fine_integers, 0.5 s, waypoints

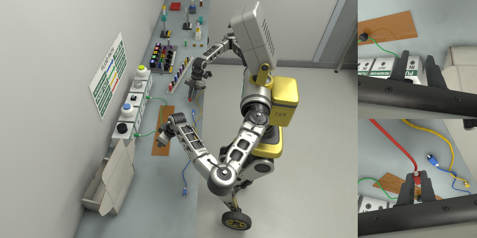R 385 -146 78, 16 39 -91, -93 36 -1, 13. L 434 271 159, 40 -12 -91, 29 96 0, 32. Base. Camera 168 928 1047, 18 -66 -72, -97 -24 -3
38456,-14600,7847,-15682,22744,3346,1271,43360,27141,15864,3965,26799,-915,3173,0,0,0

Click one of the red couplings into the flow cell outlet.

42153,-6654,9348,-10907,25009,2392,0,43372,27151,15859,3967,26795,-925,3173,8,0,0
